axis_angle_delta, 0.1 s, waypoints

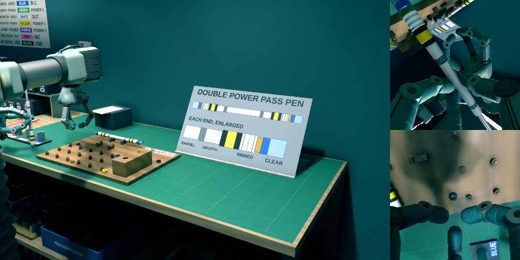R 561 31 75, 0 0 -100, -71 70 0, 18, tips 0 -17 133, 15 8 132, -15 8 133. L 457 143 117, 53 -85 1, 85 53 0, 5, tips 0 16 147, 5 -6 143, -6 -6 143. Base. Camera -281 -974 446, 82 50 -29, 52 -85 0

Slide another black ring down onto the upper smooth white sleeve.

right position: 0.3 -0.4 -3.5; rotation: 0.08 -0.12 0.99 1.9; gripper: 1.8; thumb: 0.0 0.0 0.0; index: 0.0 0.0 0.0; middle: 0.0 0.0 0.0
left position: 0.0 0.1 -0.3; rotation: 0.31 0.94 0.15 0.5; gripper: 0.0; thumb: 0.0 -2.0 -1.1; index: -1.4 1.1 -1.1; middle: 1.5 1.1 -1.1
base: 0.0 0.0 0.0
